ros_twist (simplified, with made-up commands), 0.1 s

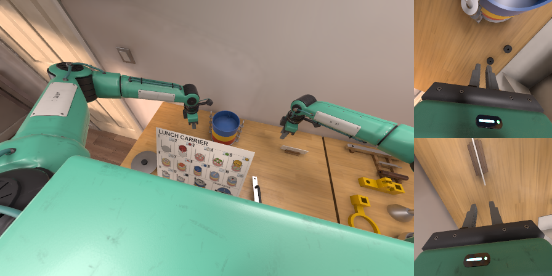R 633 -278 118, -2 -5 -100, -99 14 1, 28. L 565 204 132, -1 0 -100, -93 -37 0, 13. Base. Camera 125 17 738, 52 13 -84, 25 -97 0

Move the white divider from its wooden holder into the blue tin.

right_twist: {linear: {x: -0.040, y: -0.193, z: -0.076}, angular: {x: 0.12, y: 0.00, z: 0.24}}
right_gripper: {position: 0.028}
left_twist: {linear: {x: 0.000, y: 0.000, z: 0.000}, angular: {x: 0.00, y: 0.00, z: 0.00}}
left_gripper: {position: 0.013}
cmd_vel: {linear: {x: 0.000, y: 0.000}, angular: {z: 0.00}}
